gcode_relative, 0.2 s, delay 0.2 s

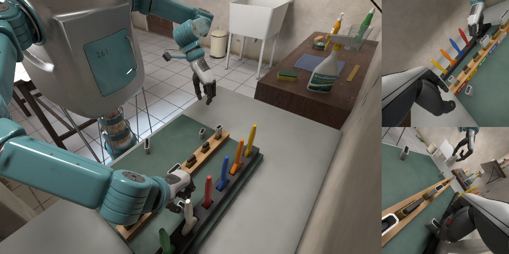R 568 -288 75, 17 5 -98, 12 99 7, 16, tips 15 25 124, 15 69 126, 7 44 74. L 474 49 157, 0 0 -100, -92 38 0, 14, tips 15 -26 124, 15 -68 125, 6 -43 74. Base. Camera 714 -502 562, -35 66 -67, 89 45 -3

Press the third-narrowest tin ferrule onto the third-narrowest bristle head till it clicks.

T1 G91 G1 X0.0 Y-0.2 Z-8.0 A0.0 B0.0 C0.0 S9.3
T1 M100 (thumb) -0.1 5.1 0.0
T1 M100 (index) 0.1 -6.8 0.1
T2 G91 G1 X0.0 Y0.0 Z0.0 A0.0 B0.0 C0.0 S14.3
